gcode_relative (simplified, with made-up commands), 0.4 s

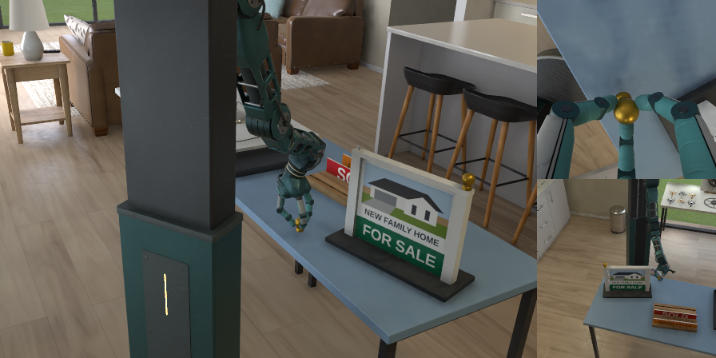R 443 -17 49, 4 -22 -97, 21 -95 22, 25, tips 0 -21 152, 18 10 151, -18 10 151. Base. Camera -979 -642 890, 81 42 -41, 47 -88 3

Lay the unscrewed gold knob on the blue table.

G91 G1 X-0.2 Y-0.5 Z-17.5 A0.0 B0.0 C0.0 S10.0
